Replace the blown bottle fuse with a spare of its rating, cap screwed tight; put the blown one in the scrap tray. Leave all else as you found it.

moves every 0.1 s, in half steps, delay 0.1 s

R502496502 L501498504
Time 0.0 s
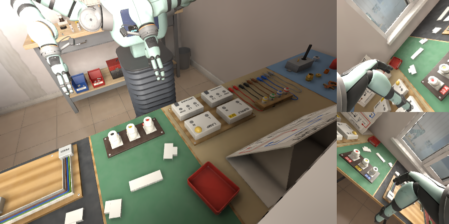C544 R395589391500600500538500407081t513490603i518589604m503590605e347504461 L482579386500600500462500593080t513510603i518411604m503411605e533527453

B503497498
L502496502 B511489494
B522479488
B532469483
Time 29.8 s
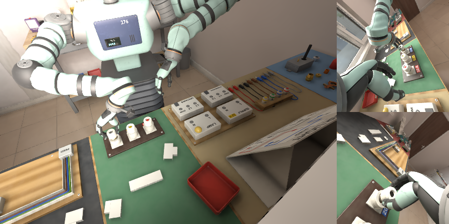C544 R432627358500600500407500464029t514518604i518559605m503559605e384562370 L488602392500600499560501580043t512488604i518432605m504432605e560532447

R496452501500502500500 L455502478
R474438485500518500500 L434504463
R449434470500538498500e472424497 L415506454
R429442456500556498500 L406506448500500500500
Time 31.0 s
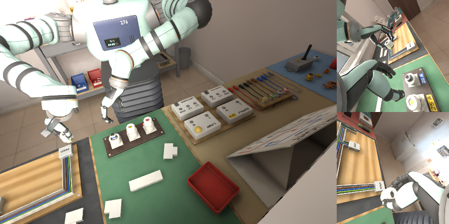C544 R403605340501600500408501540028t514518604i518558605m503559605e369539371 L436610362501600502560498580043t512488604i518432605m504432605e514543404

L480536488
L494522497
hold
Rt500520494
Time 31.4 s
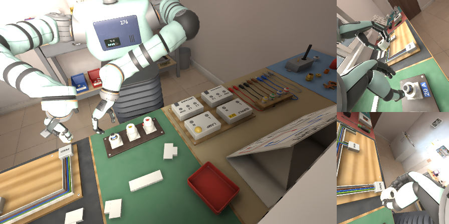C544 R404605340500600500408500540028t514518604i518558605m503559605e369538371 L431617359500600501560499580043t512488604i518432605m504432605e510547403

hold
hold
hold
hold
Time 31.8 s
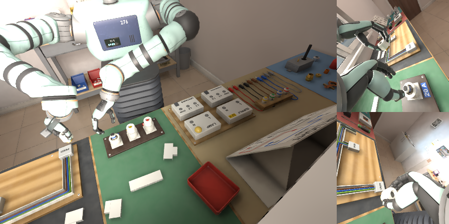C544 R403605340500600500408500540028t513518604i518558605m503559605e369539371 L431617359500600501560499580043t512488604i518432605m504432605e511548403

R505496505 L504496503
hold
hold
hold
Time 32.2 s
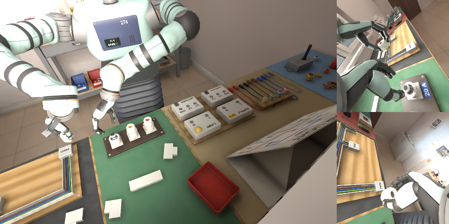C544 R404605341500600500408500540028t513518604i518558605m503559605e369538371 L431617359500600501560499580043t512488604i518432605m504432605e511547403

L506520503t500497500i500503500m500502500
L508544503498500500500t500494500i500505500m500504500
L506552503m500504500
L504546501i500505500m500504500
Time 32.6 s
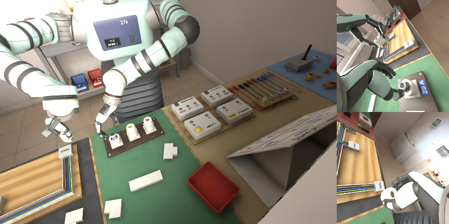C544 R404605341500600500408500540028t513518604i518558605m503559605e369538371 L432626359500600500560500580034t512484604i518437605m504436605e511554403

L502536502t500496500i500505500m500504500
L501526504m500504500
L502514502t500497500i500505500m500504500
Lt500497500i500505500m500504500
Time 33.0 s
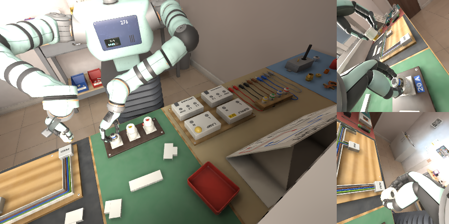C544 R404605341500600500408500540028t513518604i518558605m503559605e369538371 L432632359500600500560500580027t512481604i518442605m504440605e510559403

Lt500497500m500504500
Lt500497500i500505500m500504500
Lt500496500i500505500m500504500
Li500505500m500504500
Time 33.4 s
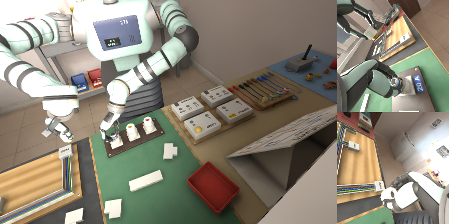C544 R404605341500600500408500540028t513518604i518558605m503559605e369538371 L432632359500600500560500580019t513478604i518447605m504445605e510559403

Lt500501500i500499500m500504500
Lm500504500
L501492504i500499499m500504500
L501470504t500499500i500502500m500499500
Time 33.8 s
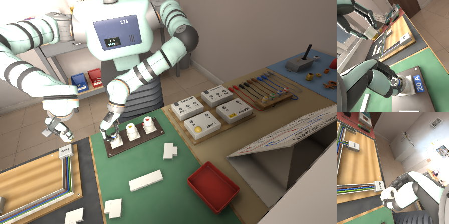C544 R404605341500600500408500540028t513518604i518558605m503559605e369538371 L432631359500600500560500580019t512479604i518446605m504449605e510558403

L504442501t501494499i500505499m500500499e506456499
L520418493498496502500t501492499e518436503
L539404485495490503500t501492498i500505498m500502499
R502496502 L569420470495482503500t500500501i500500501m500500501
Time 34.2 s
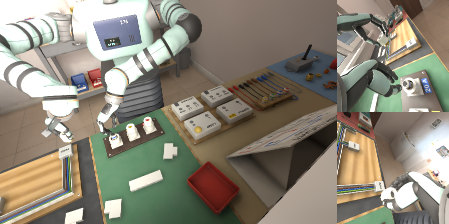C544 R404605341500600500408500540028t513518604i518558605m503559605e369538371 L436615357499600498557502582009t513472603i518451604m504449604e515546404

L593446456493476505500t499499501i500502501m500503501
L605470448491474506500t499499501m500503501
L609486449491472504500t499496500i500505500m500504500
L611492447489470504500t500495500i500505500m500505500
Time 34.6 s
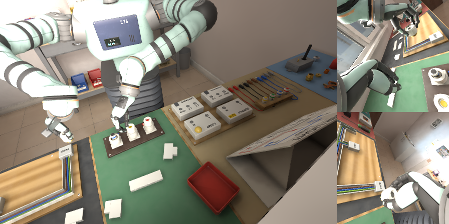C544 R404605340500600500408500540028t513518604i518558605m503559605e370538371 L461608344496599491537510592004t513470604i518454606m504453605e529543410

L609496447489470504500t500496500i500505500m500505500
L609498449489470502500t500496500m500505500
L609498449487470502500t500496500e527512517
L607498447487472502500t500496500
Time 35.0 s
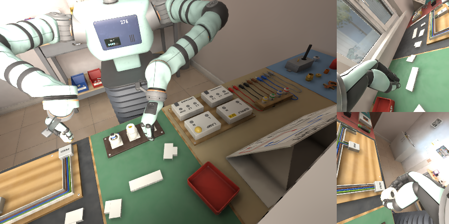C544 R404605341500600500408500540028t513518604i518558605m503559605e369538371 L485608332496598482515519597000t513467605i518457606m504458605e538546415

L607498447488472500500t501495498i500505498m500502499
L607504448488470500500t501490496i499508497m500503498
L605512448488470500500t500496498i500504498m500501499
L598528451488472498500i499503499m500501500
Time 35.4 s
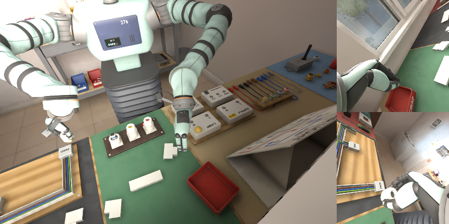C544 R404605341500600500408500540028t513518604i518558605m503559605e369538371 L506609321500597474497526597000t512465604i518458605m504459605e540551417

L585544459490476498500t501497499
L554550473492484499500
L525546488e479536490
L504528499
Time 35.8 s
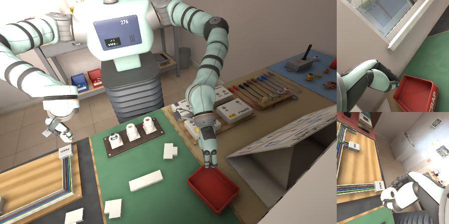C544 R404605340500600500408500540028t513518604i518558605m503559605e369538371 L520620314504595470485530594000t512465604i517458606m504459605e538560416

hold
L497498504
Li500503499
hold
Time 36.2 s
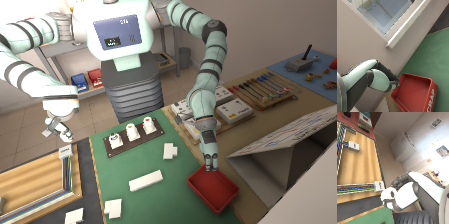C544 R404605341500600500408500540028t513518604i518558605m503559605e370538371 L520621314504595470485531594000t512465604i517458606m504459605e537561416

hold
Li500503499
Rt502520495m501491496
L495494503
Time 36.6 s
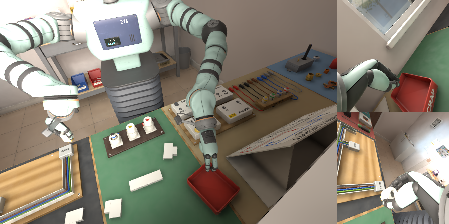C544 R404605340500600500408500540028t513518604i518558605m504559605e370538371 L520621314504595470485531594000t512465604i518458606m504459605e537561415

Lt500497499
hold
hold
L488474508500502500500t500499500i500500499m500498500
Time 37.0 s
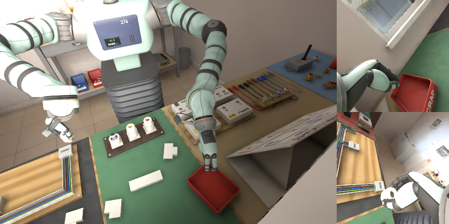C544 R404605340500600500408500540028t514518604i518558605m504559604e370538371 L519621314504595470485531594000t512465604i518458606m504459605e537561415

L472454517502506500500t500509501i500490501m500488501
L441452534506514501500t500520501i502478501m500479501
L414460547510522500500t501522500i500476500m500478500
L398472555510528500500m500483499e497462495
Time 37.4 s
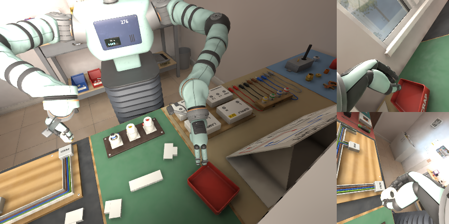C544 R404605341500600500408500540028t514518604i518558605m504559604e369538371 L507612320502596473495527596027t512481605i519440606m503441606e540554417

L392484555512530500500e489468492
L390494557512528500500
L390498557512528500500m500499500
L390498557513530498500
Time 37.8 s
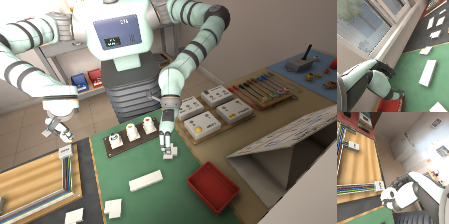C544 R404605340500600500408500540028t514518604i518558605m504559604e370538371 L481610333497598482518518597044t513489604i518432605m503432605e537549415

L390498557513530498500
L390496557511530498500e458484474
L390498557511530496500
L390500557511528496500
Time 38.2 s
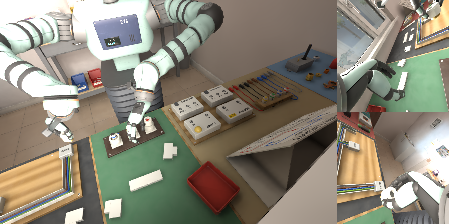C544 R404605341500600500408500540028t514518604i518558605m504559604e370538371 L460611344497599490537511592044t513489604i518432605m503432605e529546410

L390500557511528496500
L394504556511528496500
L403512551509526496500
L432522536507518497500
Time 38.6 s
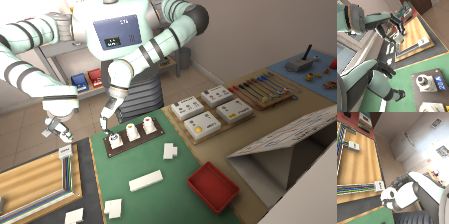C544 R404605340500600500408500540028t514518604i518558605m504559604e370538371 L434613357500600499557501582044t513489604i518432605m503432605e515545404

L462528521502510498500
Rt501521494m500492497 L484518511
L497504506500502500500
hold
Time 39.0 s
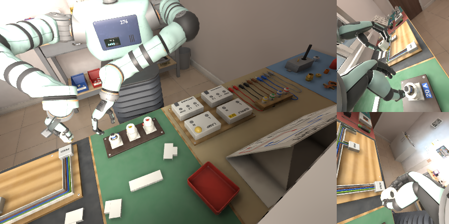C544 R404605340500600500408500540028t514518604i518558605m504559604e370538371 L431617359501600500560500580044t513489604i518432605m503432605e510548403

hold
hold
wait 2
L506498503
hold
